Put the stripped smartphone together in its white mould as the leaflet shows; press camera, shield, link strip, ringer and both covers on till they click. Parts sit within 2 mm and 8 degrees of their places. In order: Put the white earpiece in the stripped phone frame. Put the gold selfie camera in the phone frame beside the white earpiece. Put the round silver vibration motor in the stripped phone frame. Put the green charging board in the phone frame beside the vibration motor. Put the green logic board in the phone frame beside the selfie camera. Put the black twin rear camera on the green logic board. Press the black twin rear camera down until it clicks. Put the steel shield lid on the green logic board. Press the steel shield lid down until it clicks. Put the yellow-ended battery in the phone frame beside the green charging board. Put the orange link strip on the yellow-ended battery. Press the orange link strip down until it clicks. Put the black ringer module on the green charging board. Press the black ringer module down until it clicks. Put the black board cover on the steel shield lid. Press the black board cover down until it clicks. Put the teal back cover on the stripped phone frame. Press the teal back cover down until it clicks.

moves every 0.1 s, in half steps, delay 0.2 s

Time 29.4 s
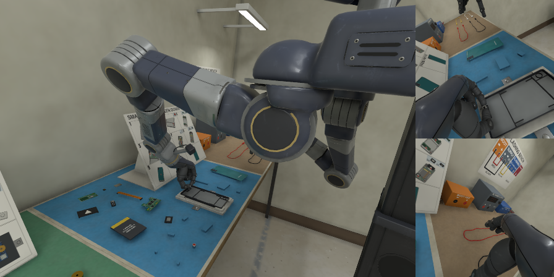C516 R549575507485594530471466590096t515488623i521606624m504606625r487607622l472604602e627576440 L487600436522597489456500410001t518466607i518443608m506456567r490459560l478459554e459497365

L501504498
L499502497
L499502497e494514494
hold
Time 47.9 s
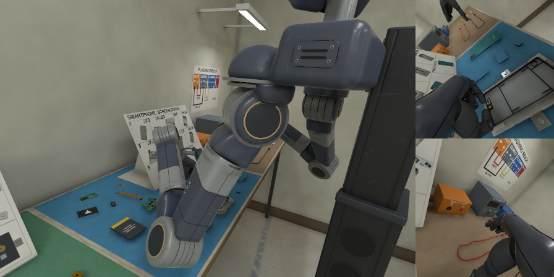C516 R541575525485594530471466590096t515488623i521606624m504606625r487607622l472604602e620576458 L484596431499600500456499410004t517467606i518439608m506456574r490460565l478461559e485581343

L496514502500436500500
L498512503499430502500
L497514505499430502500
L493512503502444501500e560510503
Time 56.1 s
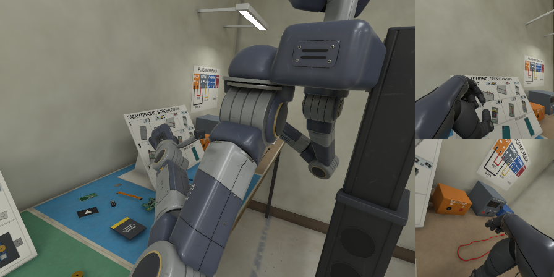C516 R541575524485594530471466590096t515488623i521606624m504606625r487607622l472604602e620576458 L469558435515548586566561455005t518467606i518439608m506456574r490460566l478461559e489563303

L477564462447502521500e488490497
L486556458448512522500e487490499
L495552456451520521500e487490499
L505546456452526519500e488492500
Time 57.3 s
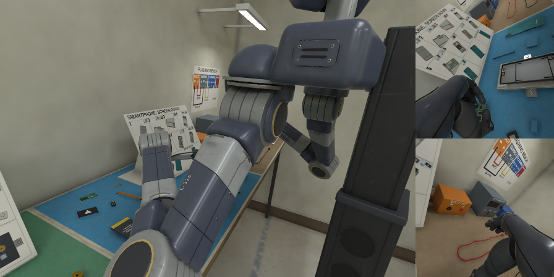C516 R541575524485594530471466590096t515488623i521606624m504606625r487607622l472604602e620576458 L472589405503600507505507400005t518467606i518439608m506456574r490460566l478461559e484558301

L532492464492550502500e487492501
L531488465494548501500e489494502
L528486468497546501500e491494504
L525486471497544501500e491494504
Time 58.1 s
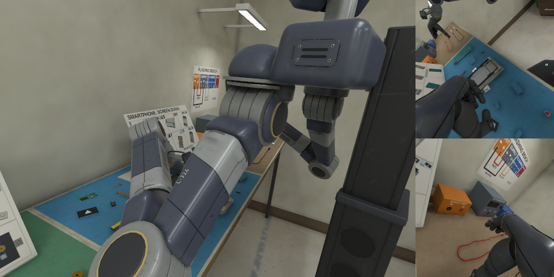C516 R541575524485594530471466590096t515488623i521606624m504606625r487607622l472604602e620576458 L484585390499600497439497421005t518467606i518439608m506456574r490460566l478461559e481555301

L512490484503522499500e494498501
L510492488501516498500
L508494491501512498500
L505496496501508498500
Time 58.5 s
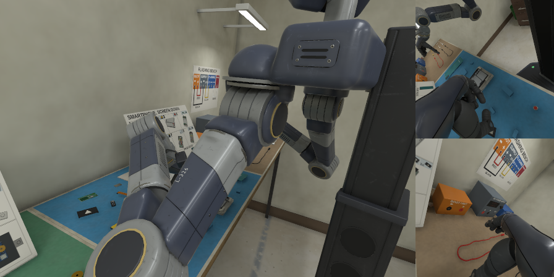C516 R541576524485594530471466590096t515488623i521606624m504606625r487607622l472604602e620576458 L487583386499600499425499434005t518467606i518439608m506456574r490460566l478461559e480554301

hold
hold
hold
B494502500
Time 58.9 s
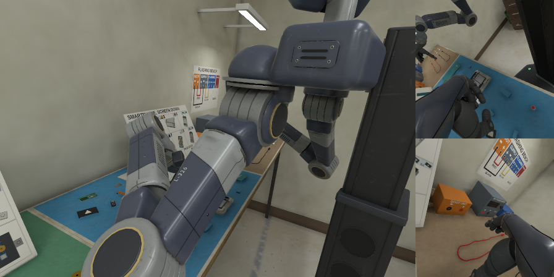C516 R541575524485594530471466590096t515488623i521606624m504606625r487607622l472604602e620576458 L487582386500600500422500438005t518467606i518439608m506456574r490460566l478461559e479554301

B482508500
L504498493 B469514500
B462516500
B465515500
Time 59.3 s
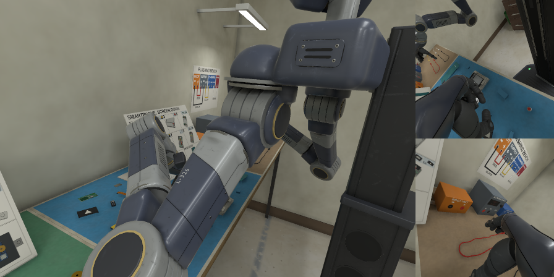C516 R543576521485594530471467590096t515488623i521606624m504606625r487607622l472604602e621576455 L489583382501600499422500438005t518467606i518439608m506456574r490460566l478461559e481554298

B477510500
hold
hold
hold
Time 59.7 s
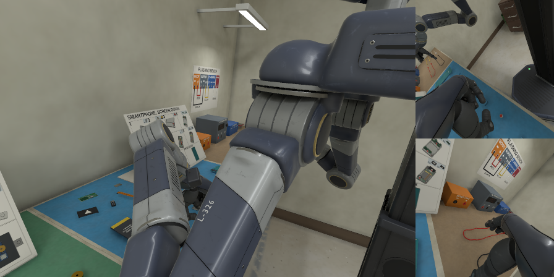C516 R550574504484594531471465589096t515488623i521606624m504606625r487607622l472604602e627576441 L496582366500600501422500438005t518467606i518439608m506456574r490460566l478461559e487554284

hold
hold
hold
hold
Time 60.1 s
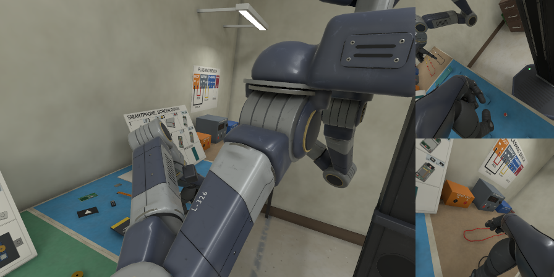C516 R549576508485594530471467590096t515488623i521606624m504606625r487607622l472604602e627576441 L495582369500600499422500438005t518467606i518439608m506456574r490460566l478461559e487554284

hold
hold
hold
L500512496t500503500i500497500
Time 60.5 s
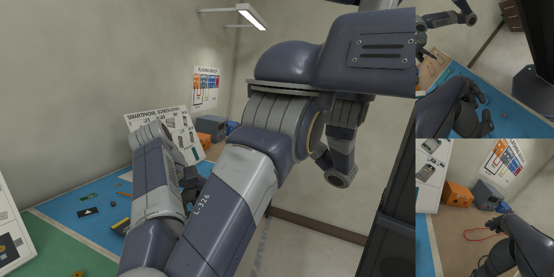C516 R549576507485594530471466590096t515488623i521606624m504606625r487607622l472604602e627576441 L495582368500600500422500438005t518467606i518439608m506456574r490460566l478461559e487554284

L497530493
L493552493
L492566495i499499500
L493556496
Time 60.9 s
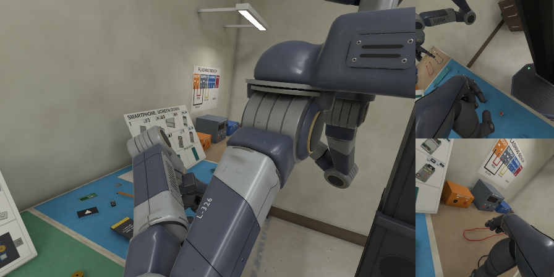C516 R549575507485594530471466590096t515488623i521606624m504606625r487607622l472604602e627576441 L494587368500600500422500438008t518470606i518437608m506456574r490460566l478461559e489555283

L495538497
L499518497
hold
hold
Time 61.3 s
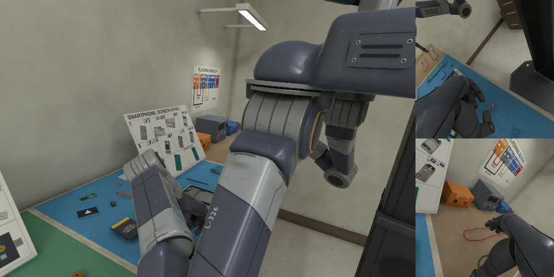C516 R549575507485594530471466590096t515488623i521606624m504606625r487607622l472604602e627576441 L493598367501600500422500438009t518470606i518436608m506456574r490460566l478461559e494558283

hold
L510518504501502503500
L517534506
L514530504
L504518500
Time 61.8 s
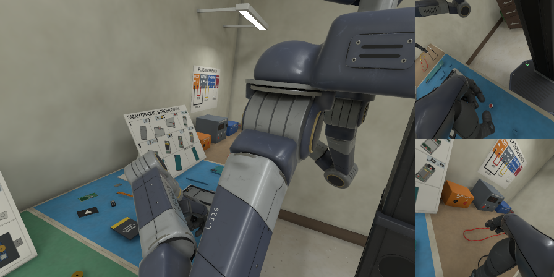C516 R549575507485594530471466590096t515488623i521606624m504606625r487607622l472604602e627576441 L494600367500600500421500438009t518470606i518436608m506456574r490460566l478461559e495559283

L501508498
hold
hold
Lt500496500i501505500
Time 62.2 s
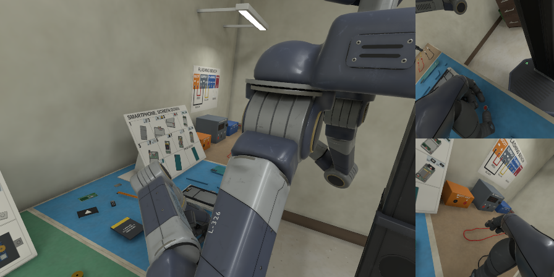C516 R549575507485594530471466590096t515488623i521606624m504606625r487607622l472604602e627576441 L495605368499600500421499438009t518470606i518436608m506456574r490460566l478461559e497560283

Lt500495500
Li501506500
Li500504500
hold
Lt500499500
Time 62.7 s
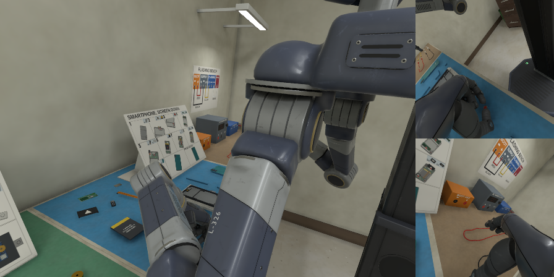C516 R549575507485594530471466590096t515488623i521606624m504606625r487607622l472604602e627576441 L495605368499600500421499438003t518466606i519441608m506456574r490460566l478461559e497560283

Lt499498500
Lt500501500i501502499
Lt500498498i501504497m500500498r500499498l501500498
L501496498t500500499i500501499m500500501r500500501l501500500
L501492498t500497499i500503499m500500499r500500499l501500499
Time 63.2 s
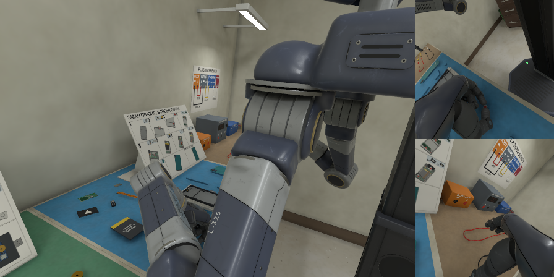C516 R549575507485594530471466590096t515488623i521606624m504606625r487607622l472604602e627576441 L495605368499600500421499438000t518465606i519444608m506456574r490460566l478461559e497560283

L503486499t500496499m500500497r500500497l500500498
L503480499r500500497
L501486498i501504498m500500497r500500497l500500497
Lm500500497r500500497
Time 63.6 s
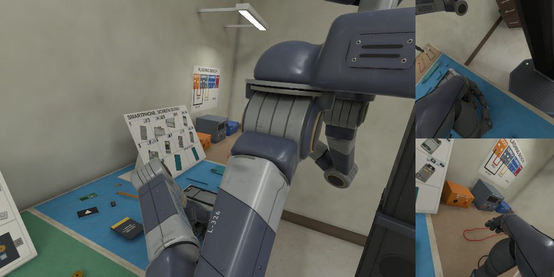C516 R549575507485594530471466590096t515488623i521606624m504606625r487607622l472604602e627576441 L495602368499600500421499438000t517464606i519444608m506456572r490460563l479461557e496560283

Lm500500497l501499498
Lm500500497r500499497l500499498
L502496501i500503498m500500497
L503486507502500501500m500500499r499499499l500499499
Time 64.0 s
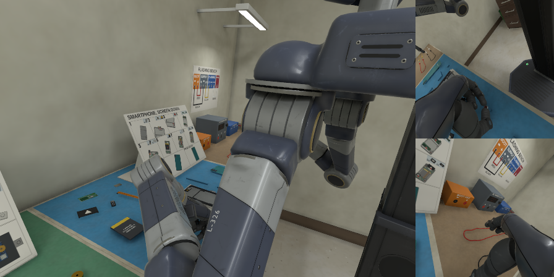C516 R549575507485594530471466590096t515488623i521606624m504606625r487607622l472604602e627576441 L495601368499600500421499438000t517464607i519445608m506456568r490460560l479460554e496560283

L509476515503502502500i500503499
L516468531510512506500t501497499m500500501r500499501l500500501
L523466546515524510500
L530470557520534513500m500500501r500500501
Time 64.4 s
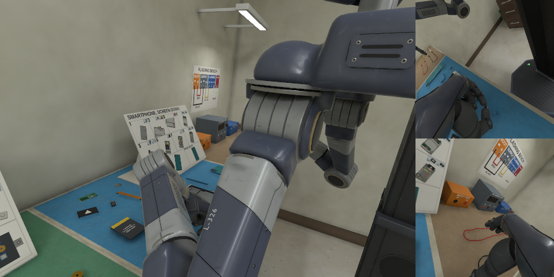C516 R549575507485594530471466590096t515488623i521606624m504606625r487607622l472604602e627576441 L496598371498600502420500440000t517464607i519444608m506456566r490459559l479459553e494560284

L532476565522540514500t500498499i500502499m500500501
L531482567519544515500m500500502r500501502l501500501
L530490569514548511500t500499499m500500503l501501502
L530496571509550508500i500501499r500500502e428490606
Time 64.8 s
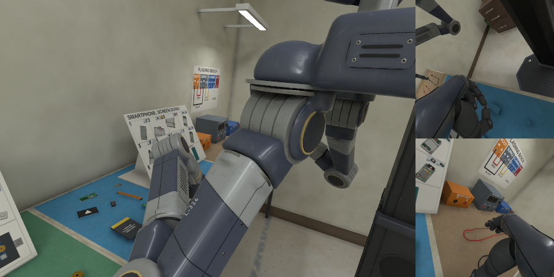C516 R549575507485594530471466590096t515488623i521606624m504606625r487607622l472604602e627576441 L502591385491598518407498463000t518464607i519445608m506456567r490459560l478460554e484562294

L532498573503550507500m500500503r500500502l500501502e431480620
L531502574496548507500e441474638
L531508574488548504500t500498499i500502499l500500501e456468647
L531512574480546502500t500497499i501503499m500500499r500500499l500499500e477462656
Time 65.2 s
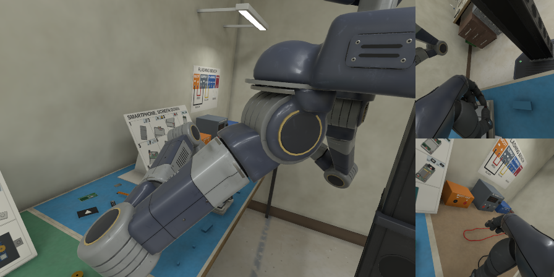C516 R549575507485594530471466590096t515488623i521606624m504606625r487607622l472604602e627576441 L509591401494597525400493501000t518464607i519444608m506457571r490459563l479461557e469560318

L532516573476542501500i501503498m500500498r500500498l500499498e499462655
L529524566476536501500m500500497e519470638
L526530557479528499500r500499498e533478613
L519530538485516498500
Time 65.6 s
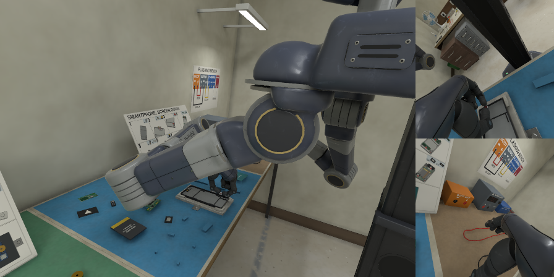C516 R549576507485594530471466590096t515488623i521606624m504606625r487607622l472604602e627576441 L516594417498599510406495535000t517464607i519445608m506457570r490459562l478460556e463552352

L510526521493506500500i500502499
L503514507
L500504500500500500500
hold
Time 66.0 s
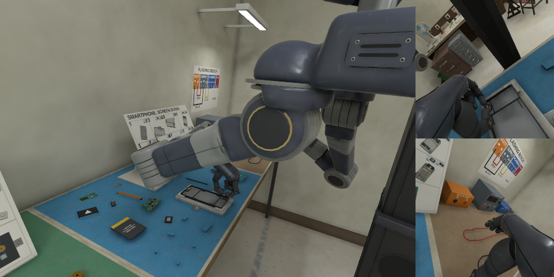C516 R549576507485594530471466590096t515488623i521606624m504606625r487607622l472604602e627576441 L519600425500600500411500545000t517465607i519445608m506457568r490458560l478460555e470550370

hold
L502502494m500500501r500501501
L501504491
L500504493
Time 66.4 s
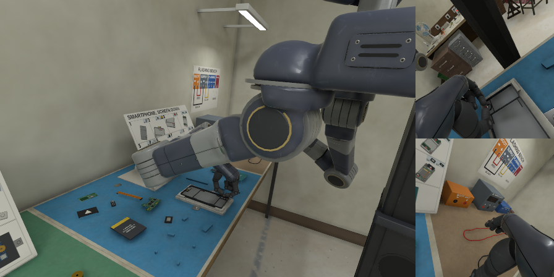C516 R549576507485594530471466590096t515488623i521606624m504606625r487607622l472604602e627576441 L519601425500600500411500545000t517465607i519445608m506457568r490458560l478460555e470550370

L500502496
L501502498
hold
hold
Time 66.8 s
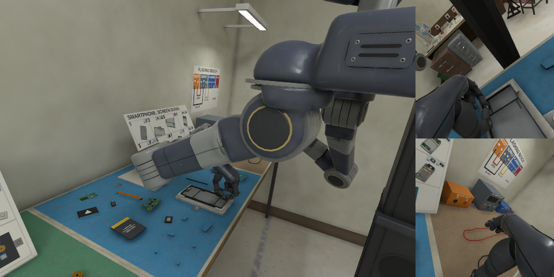C516 R549575507485594530471466590096t515488623i521606624m504606625r487607622l472604602e627576441 L519602424500600500411500545000t517464607i519445608m507457569r490459561l478460555e470550369

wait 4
Lt500499499i500501500
Lt500501500i500501500
L500500496t500502500i500498500
Lt500503500i500497499
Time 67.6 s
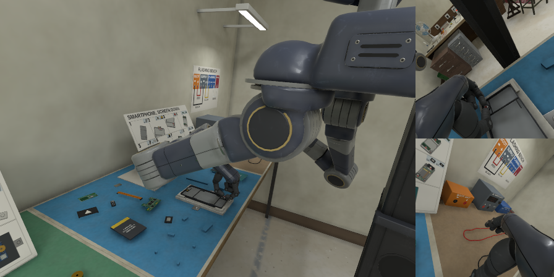C516 R549576507485594530471466590096t515488623i521606624m504606625r487607622l472604602e627576441 L519602424500600500411500545000t517464607i519444608m507457569r490459561l478460555e470550369

Lt500504500i499494500m500500501r500500501l500500501
Lt500502500i499495500m500500502r500500502l500500502
Lm500500502l501501503
Lm500500502r500500502
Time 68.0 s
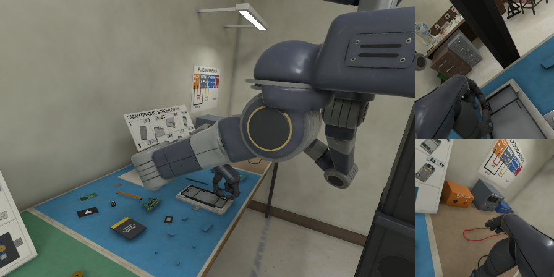C516 R549575507485594530471466590096t515488623i521606624m504606625r487607622l472604602e627576441 L519602424500600500411500545004t517468607i518440608m507457569r490459562l478460556e470551369

L501496498m500500502r500500502l500500502
L501490498m500500502r500500502l500500501
L496480500m500500502l500500501
L489468502r500500501
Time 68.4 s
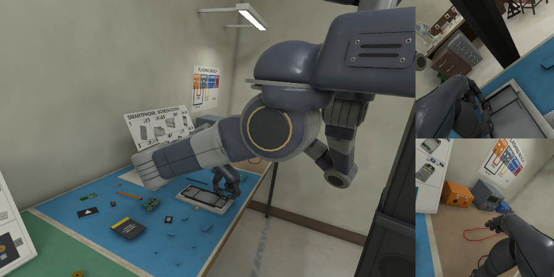C516 R549576507485594530471466590096t515488623i521606624m504606625r487607622l472604602e627576441 L519601424500600500411500545006t517468607i518438608m507457572r490459564l479461559e470551369

L489470502
L494484501
L498496499
hold
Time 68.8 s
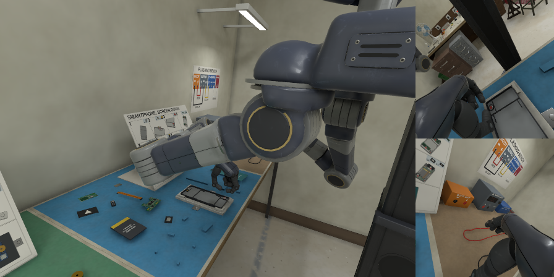C516 R549575507485594530471466590096t515488623i521606624m504606625r487607622l472604602e627576441 L517596425500600500411500545006t517468607i518438608m507457573r490459565l479461559e469548370

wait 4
L499500497
hold
hold
L487492494503498499500t500508500i499492500
L469486492506494502500t500510501i499490500
L452484491512480500500i499492500m500500501e472496451
